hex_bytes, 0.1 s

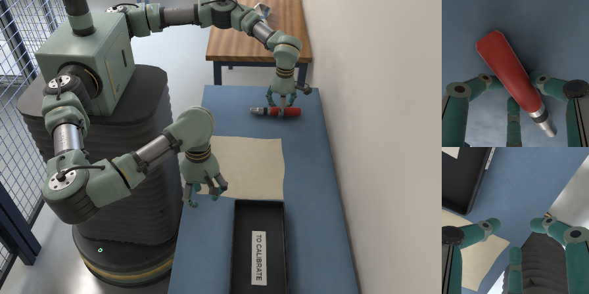R -63 759 608, 1 100 0, -99 1 11, 43, tips 0 -30 146, 26 15 146, -26 15 146. L 197 840 1062, 0 100 0, -8 0 -100, 33, tips 0 28 148, 18 -14 145, -18 -14 145. Base. Camera 1661, -1 69 72, 100 2 0

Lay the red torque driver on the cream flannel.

800800800800800800B0C8008008008008008008008008007CB84A7618027FB7F1DE5800800800800800800800800800800800800
